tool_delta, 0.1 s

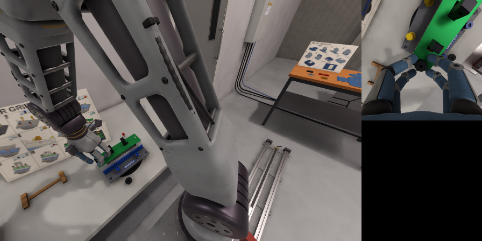R -332 443 274, -3 100 3, 98 3 -19, 19, tips 19 -15 147, 18 20 148, -18 16 147, -18 -20 148. Base. Camera 564, 0 66 75, 100 0 0

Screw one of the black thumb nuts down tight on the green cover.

R500500492500500498497t499500500i500496499m500499500r500503500 B500500500
